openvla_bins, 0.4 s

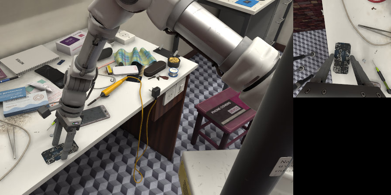R -265 157 813, -34 84 42, -61 -54 59, 54. Camera 1427, 7 -77 -63

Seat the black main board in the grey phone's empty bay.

129 121 123 128 128 128 159
